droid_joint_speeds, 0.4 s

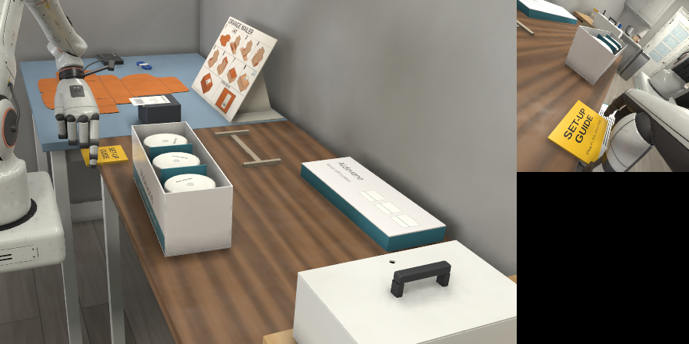R joints -68 38 92 -45 103 131, 303 412 21, -1 0 -100, 0 -100 0, 81, tips 21 -3 177, 21 136 178, 9 62 105, -14 59 92, -31 57 82. Torso joints 472. Base. Camera 116 -1153 655, 37 84 -41, 92 -38 5

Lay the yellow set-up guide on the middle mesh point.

[0.00, 0.03, -0.01, 0.01, -0.02, 0.02, 0.47, 0.000, 0.020, 0.000, 0.000, -0.024, 0.000, 0.000, 0.000, 0.000, 0.000, -0.006, 0.006, 0.002, -0.003, 0.005, 0.000, 0.000, 0.000, 0.000]
